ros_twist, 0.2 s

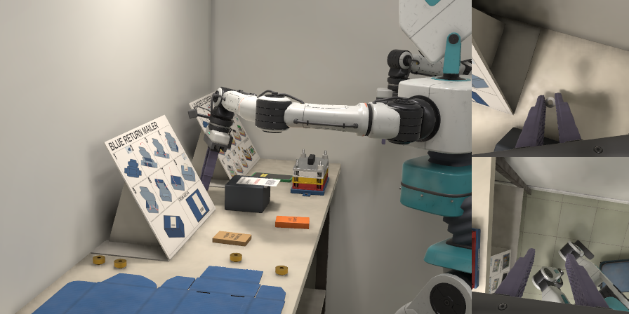R 350 -170 149, 0 0 -100, -82 -58 0, 54. L 585 422 54, 13 22 -97, 87 -50 0, 17. Base. Camera -861 1591 561, 73 -65 -22, -66 -75 1

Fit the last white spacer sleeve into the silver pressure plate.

right_twist: {linear: {x: 0.000, y: 0.000, z: 0.000}, angular: {x: 0.00, y: 0.00, z: 0.00}}
right_gripper: {position: 0.054}
left_twist: {linear: {x: -0.072, y: -0.210, z: 0.145}, angular: {x: -0.03, y: 0.01, z: 0.07}}
left_gripper: {position: 0.013}
cmd_vel: {linear: {x: 0.000, y: 0.000}, angular: {z: 0.00}}
